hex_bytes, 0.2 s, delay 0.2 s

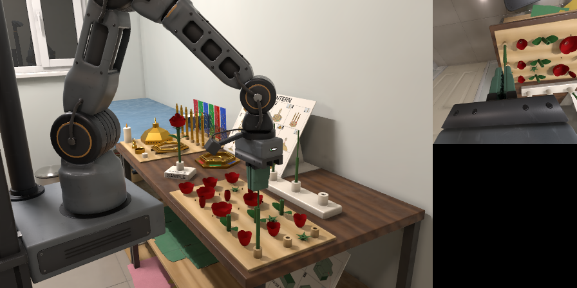R 81 289 687, 1 100 0, -51 1 86, 3. Base. Camera 476, -1 28 96, 100 2 0

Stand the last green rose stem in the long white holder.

6D78557C2800800800FFF800800800
